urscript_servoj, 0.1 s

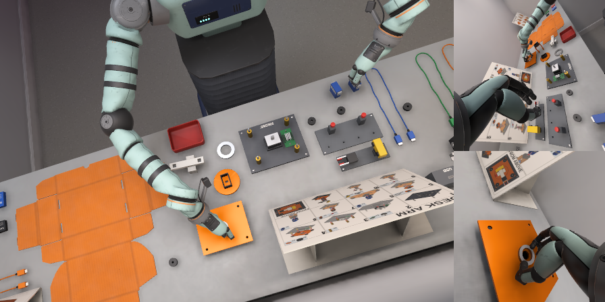R joints 65 42 -52 65 82 -57 16, 662 -181 22, -1 0 -100, 86 51 -1, 18, tips 14 17 91, 14 59 91, 5 37 55. L joints 41 102 -22 120 137 -66 -7, 424 294 243, 0 0 -100, -55 84 0, 17, tips 12 -25 104, 20 -54 106, 5 -54 106. Torso joints 209. Base. Camera 854 -46 1124, -36 -5 -93, 26 95 -15
servoj([1.1274, 0.7260, -0.9090, 1.1382, 1.4295, -0.9913, 0.2859]) # right
rq_move(199) # right
set_thumb([0.014, 0.017, 0.091]) # right
set_index([0.014, 0.059, 0.091]) # right
set_middle([0.005, 0.037, 0.055]) # right
servoj([0.7156, 1.7809, -0.3915, 2.0894, 2.3917, -1.1466, -0.1199]) # left
rq_move(203) # left
set_thumb([0.012, -0.025, 0.104]) # left
set_index([0.020, -0.054, 0.106]) # left
set_middle([0.005, -0.054, 0.106]) # left
set_torso([0.209])
set_base([0.000, 0.000, 0.0000])

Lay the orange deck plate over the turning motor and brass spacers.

servoj([1.1419, 0.7500, -0.9040, 1.1779, 1.4418, -1.0264, 0.3211]) # right
rq_move(246) # right
set_thumb([0.014, 0.026, 0.088]) # right
set_index([0.016, 0.049, 0.088]) # right
set_middle([0.005, 0.037, 0.053]) # right
servoj([0.7131, 1.7851, -0.3897, 2.0914, 2.3941, -1.1432, -0.1226]) # left
rq_move(202) # left
set_thumb([0.011, -0.024, 0.104]) # left
